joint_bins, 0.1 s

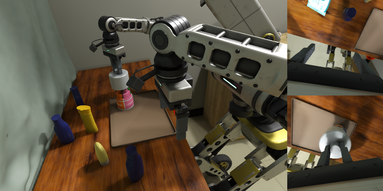R joints 125 42 -108 72 -67 104 -2, 498 -290 232, 0 0 -100, 51 -86 0, 28. L joints 142 34 -111 92 -48 99 -126, 393 154 282, 0 0 -100, 0 -100 0, 110. Torso joints 230. Base. Camera 505 464 585, -12 -81 -57, -97 22 -11

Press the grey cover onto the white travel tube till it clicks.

128 132 128 131 127 127 127 39 128 128 128 128 128 128 128 255 128 128 128 128
